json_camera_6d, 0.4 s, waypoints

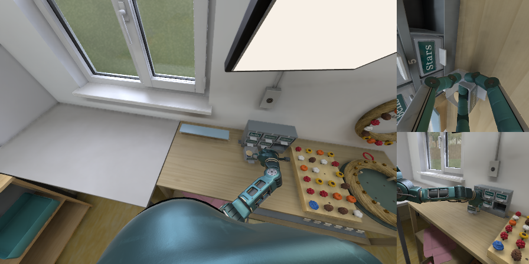R 359 136 817, 2 1 100, -52 85 0, 9, tips 0 -13 153, 11 6 153, -11 6 153. Base. Camera 772, 0 -62 -78
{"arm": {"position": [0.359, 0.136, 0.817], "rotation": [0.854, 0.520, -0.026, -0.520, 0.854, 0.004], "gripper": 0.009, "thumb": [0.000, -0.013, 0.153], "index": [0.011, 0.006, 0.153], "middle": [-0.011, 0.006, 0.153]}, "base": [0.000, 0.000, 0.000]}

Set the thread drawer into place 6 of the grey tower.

{"arm": {"position": [0.359, 0.136, 0.817], "rotation": [0.854, 0.520, -0.026, -0.520, 0.854, 0.004], "gripper": 0.000, "thumb": [0.000, -0.006, 0.153], "index": [0.006, 0.004, 0.152], "middle": [-0.008, 0.004, 0.152]}, "base": [0.000, 0.000, 0.000]}
